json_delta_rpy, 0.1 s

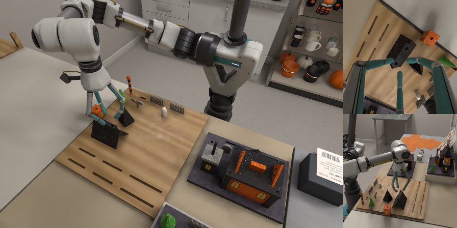R 541 -287 127, 0 1 -100, -100 -6 0, 39, tips 0 -26 200, 22 13 199, -23 13 200. Base. Camera 857 118 651, -61 -30 -74, -46 89 1

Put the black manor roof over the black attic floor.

{"arm": {"position": {"x": 0.1, "y": -1.3, "z": -0.6}, "rotation": {"roll": 0.0, "pitch": 0.2, "yaw": -0.2}, "grip": 0.22}}
